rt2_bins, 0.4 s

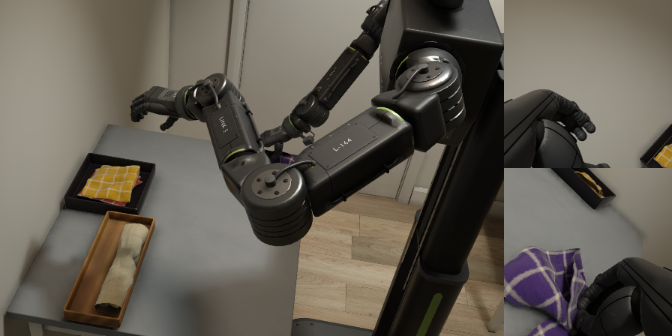R 331 -294 16, 3 6 -100, 99 13 4, 0, tips 14 37 101, 18 49 103, 3 51 104, -10 51 102, -23 52 92. L 558 79 369, 33 -22 -92, -90 22 -37, 35, tips 13 -15 104, 18 -63 105, 3 -63 105, -11 -64 102, -23 -65 92. Base. Camera 286 1093 1111, 5 -78 -63, -98 -15 11

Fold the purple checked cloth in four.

0 128 128 127 128 128 128 226 128 124 130 128 130 129 128 128 128 128 126 128 128 125 128 128 128 128 128 128 128 144 128 128 128 128 128 128 128 128 128 128 128 128 128 128 128 128 128 128
